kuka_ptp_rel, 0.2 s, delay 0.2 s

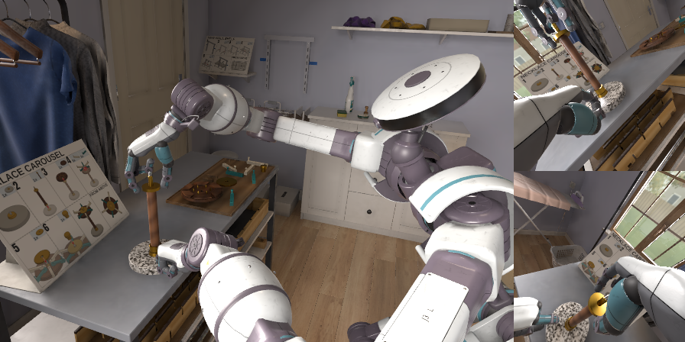R joints 128 34 -71 100 66 -87 50, 815 -39 1057, 1 0 -100, 98 21 1, 30, tips 11 23 153, 34 91 155, 9 55 87. L joints 108 53 -80 118 50 -47 38, 742 69 830, 20 -16 -97, -77 59 -26, 0, tips 45 -96 117, 40 -136 150, 7 -49 81. Torso joints 289. Base. Camera 539 864 1469, 0 -93 -37, -100 -1 4

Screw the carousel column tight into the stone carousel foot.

R: GRIP(0.0)
R: SET_thumb({thumb_x 7.5, thumb_y 8.9, thumb_z 0.1})
R: SET_index({index_x -6.5, index_y -9.4, index_z -1.4})
